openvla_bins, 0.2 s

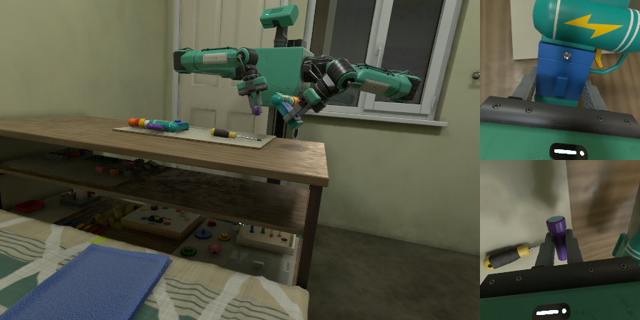R 69 -196 1039, 20 98 9, 94 -17 -29, 17. L 180 -148 913, -64 56 52, 52 -16 84, 64. Camera 921, 8 -97 -23

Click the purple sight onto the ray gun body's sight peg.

113 92 118 116 154 98 0 98 122 145 128 128 128 124
